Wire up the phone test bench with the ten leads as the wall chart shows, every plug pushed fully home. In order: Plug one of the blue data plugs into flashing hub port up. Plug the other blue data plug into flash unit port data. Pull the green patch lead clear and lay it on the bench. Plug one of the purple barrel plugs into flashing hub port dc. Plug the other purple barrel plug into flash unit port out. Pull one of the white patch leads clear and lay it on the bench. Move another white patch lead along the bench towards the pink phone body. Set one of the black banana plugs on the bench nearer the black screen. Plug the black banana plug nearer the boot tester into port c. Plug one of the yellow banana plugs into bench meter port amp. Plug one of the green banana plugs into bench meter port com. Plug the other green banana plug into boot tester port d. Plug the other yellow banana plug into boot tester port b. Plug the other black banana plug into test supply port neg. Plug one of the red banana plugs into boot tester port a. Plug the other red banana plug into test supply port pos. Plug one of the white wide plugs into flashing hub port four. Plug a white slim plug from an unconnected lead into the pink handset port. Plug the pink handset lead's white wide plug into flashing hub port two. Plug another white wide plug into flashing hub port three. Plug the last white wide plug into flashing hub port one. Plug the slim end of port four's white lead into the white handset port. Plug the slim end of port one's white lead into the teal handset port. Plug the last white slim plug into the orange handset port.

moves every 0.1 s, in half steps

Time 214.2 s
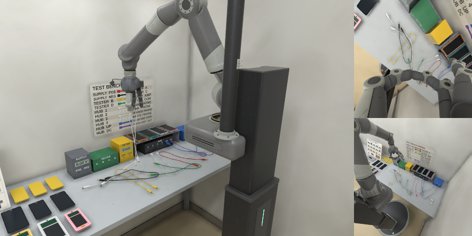C516 R443581563500600507506493600000t500487659i530594676m500505659r470595676e513462511

hold
hold
hold
hold
hold
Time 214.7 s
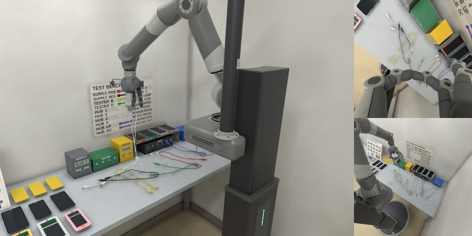C516 R443581563500600507506493600000t500487659i530594676m500505659r470595676e513462511

hold
hold
hold
hold
hold
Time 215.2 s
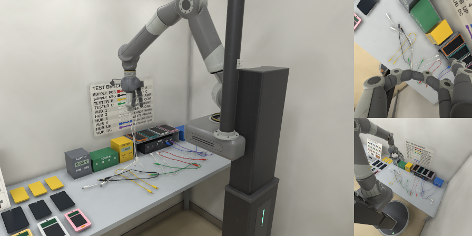C516 R443581563500600507506493600000t500487659i530594676m500505659r470595676e513462511

hold
hold
R510494503501510498500
R519486507501524498500
R529480509500538500500
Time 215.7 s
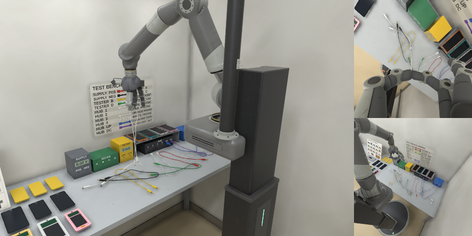C516 R445580564502600508515492599000t500487659i530594676m500505659r470595676e514461511

R534480513500550500500
R537480516500554500500
R539482516500554500500e516494494
R541486517500554500500
R539488516500554500500
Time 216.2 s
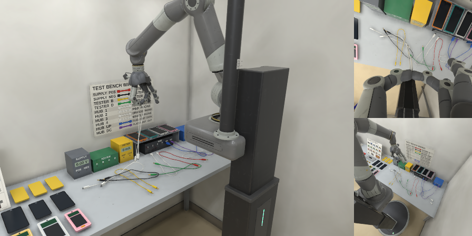C516 R455575568504600506561493579000t500487659i530594676m500505659r470595676e520459509

R539490518500554500500
R541492519499554498500
R541494519499554498500
R540496521500554500500
R542498521502554501500
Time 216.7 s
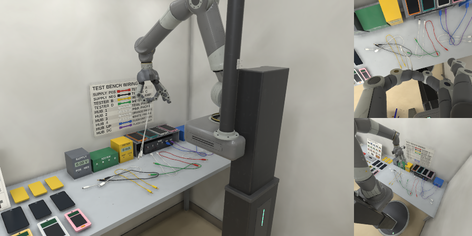C516 R465573572507600503591493541000t500487659i530594676m500505659r470595676e524457511

R543498519501554498500
R541498519501554498500
R540498521500554500500
R541498519500554500500
R541498519501552498500
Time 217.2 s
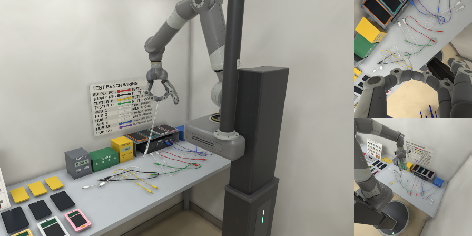C516 R478573578507600499598493483000t500487659i530594676m500505659r470595676e528456512

R533498517501542498500
R524498512500528500500
R515498506500514500500
hold
hold
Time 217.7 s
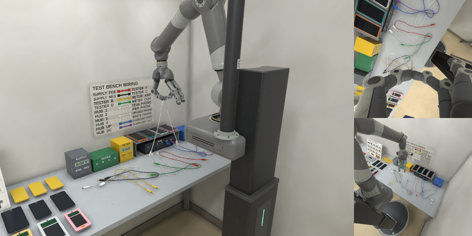C516 R484572581507600497592493461000t500487659i530594676m500505659r470595676e530456513

hold
hold
hold
hold
hold
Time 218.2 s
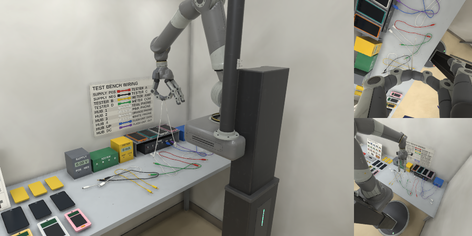C516 R484572581507600497592492461000t500487659i530594676m500505659r470595676e530456513

hold
hold
hold
hold
hold
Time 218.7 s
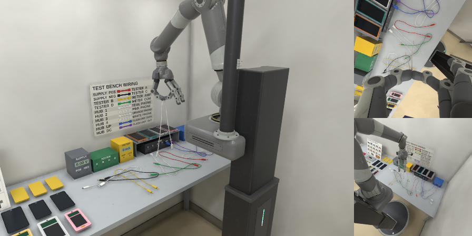C516 R484572581507600497592492461000t500487659i530594676m500505659r470595676e530456513

hold
hold
hold
hold
hold
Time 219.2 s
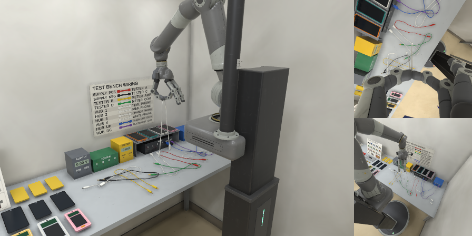C516 R484572581507600497592492461000t500487659i530594676m500505659r470595676e530456513

hold
hold
hold
hold
hold
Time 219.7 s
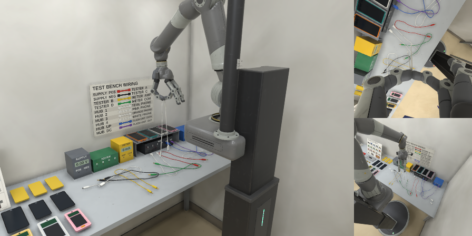C516 R484572581507600497592492461000t500487659i530594676m500505659r470595676e530456513

hold
hold
hold
hold
hold
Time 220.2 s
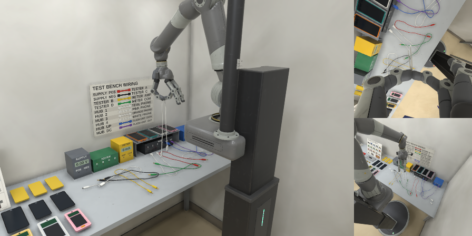C516 R484572581507600497592492461000t500487659i530594676m500505659r470595676e530456513

hold
hold
hold
hold
hold
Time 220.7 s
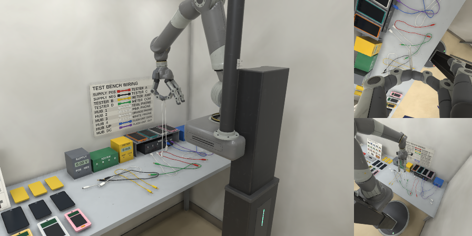C516 R484572581507600497592492461000t500487659i530594676m500505659r470595676e530456513

hold
hold
hold
hold
hold
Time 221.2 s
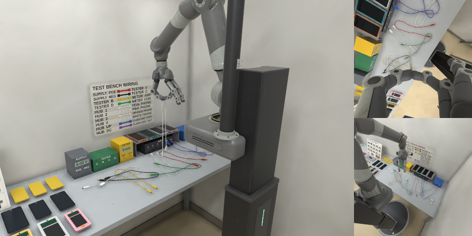C516 R484572581507600497592492461000t500487659i530594676m500505659r470595676e530456513

hold
R512500503500512500500
R524502504500524500500
R535502507500536500500
R543500509502548501500e525494500
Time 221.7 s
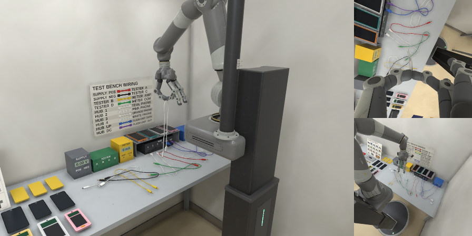C516 R488572582506600496584492446000t500487659i530594676m500505659r470595676e532455513

R547500508502554501500
R549502509500556500500
R549502509500558500500
R547500508500558500500
R549500509500556500500
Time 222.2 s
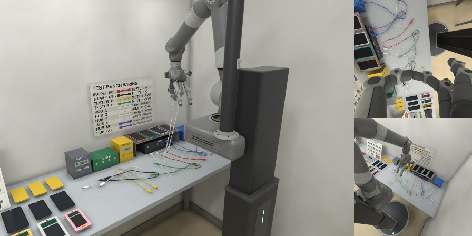C516 R502573584503600494543493410000t500487659i530594676m500505659r470595676e543454515

R547502508501554498500
R540502506501546498500
R530502506500536500500
R528500505500532500500
R528500503501532498500e514500495
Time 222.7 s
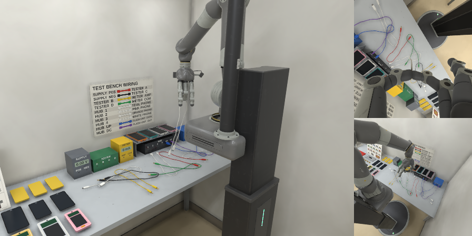C516 R512573586500600493502493400000t500487659i530594676m500505659r470595676e556453518

R530502504501536498500e503500488
R532502504500538500500e503500488
R534502505500538500500e507500489
R538502504500544500500e509500488
R540504504500548500500e510500486
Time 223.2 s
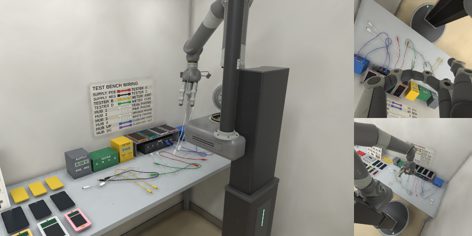C516 R521574587498600494465493407000t500487659i530594676m500505659r470595676e558453515

R544504505500552500500e510500486
R548504506500556500500e508498486
R548504504500558500500e506498485
R549504502500556500500e504500485
R547504504500556500500e502500486
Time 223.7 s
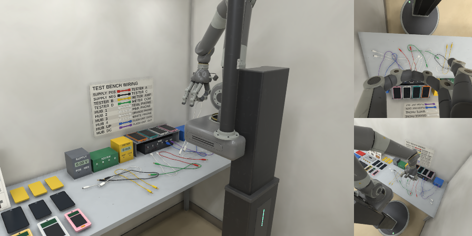C516 R534575588494600496422493438000t500487659i530594676m500505659r470595676e560453510

R548506504500556500500e501500488
R547506504501554498500e499500489
R545504503501552498500e499500489
R537502501500540500500e498500493
R527502501500524500500
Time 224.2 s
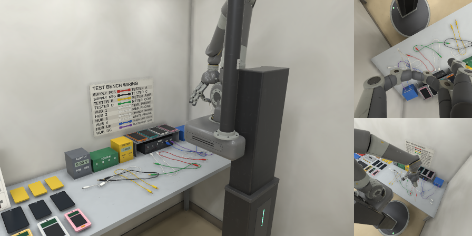C516 R546576589493600499402493480000t500487659i530594676m500505659r470595676e560453508

R514502502501510498500
hold
R498500499500500500500
hold
hold
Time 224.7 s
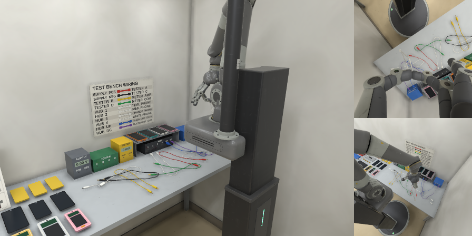C516 R548577589493600500401493488000t500487659i530594676m500505659r470595676e560453507

hold
hold
hold
hold
hold
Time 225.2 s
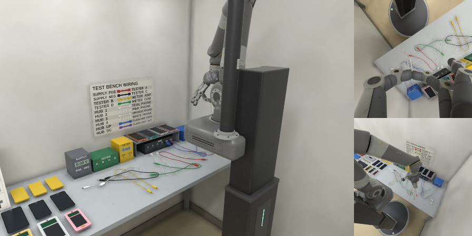C516 R548577589493600500401493488000t500487659i530594676m500505659r470595676e560453507

hold
hold
hold
hold
hold
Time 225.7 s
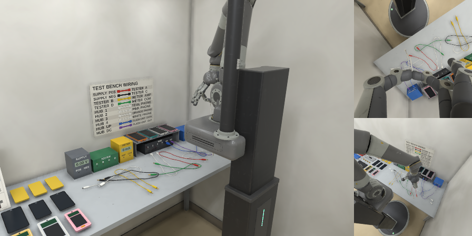C516 R548577589493600500401493488000t500487659i530594676m500505659r470595676e560453507

hold
hold
hold
hold
hold
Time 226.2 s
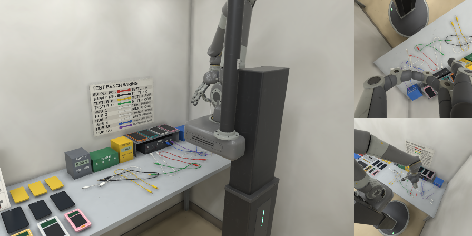C516 R548577589493600500401493488000t500487659i530594676m500505659r470595676e560453507

hold
hold
hold
hold
hold
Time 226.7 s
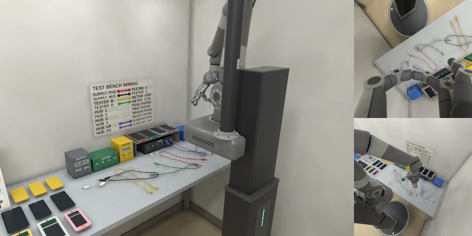C516 R548577589493600500401493488000t500487659i530594676m500505659r470595676e560453507

hold
hold
hold
hold
hold
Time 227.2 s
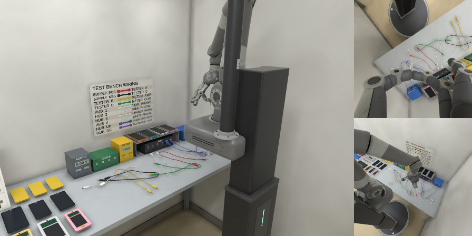C516 R548577589493600500401493488000t500487659i530594676m500505659r470595676e560453507

hold
hold
hold
hold
hold
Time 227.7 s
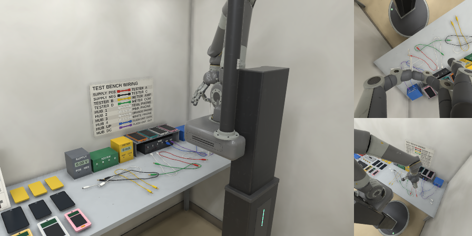C516 R548577589493600500401493488000t500487659i530594676m500505659r470595676e560453507

hold
hold
hold
hold
R501516498
R503534497
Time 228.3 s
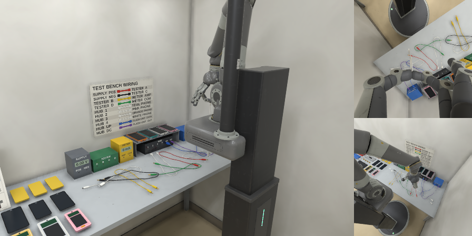C516 R548577589493600500401493488000t500487659i530594676m500505659r470595676e559453508

R513548505500502500500
R523552516
R532548527500502500500
R539540535500504500500
R542534538
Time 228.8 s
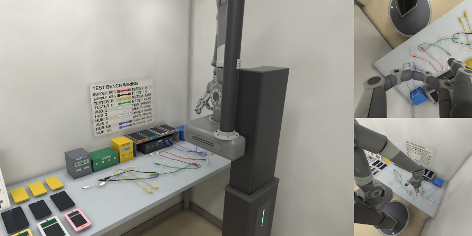C516 R555591594493600499401493490000t500487659i530594676m500505659r470595676e551454524

R543530540502504501500
R545528541502504501500
R545528541500504500500
R541532540501504498500
R540534537502504499500
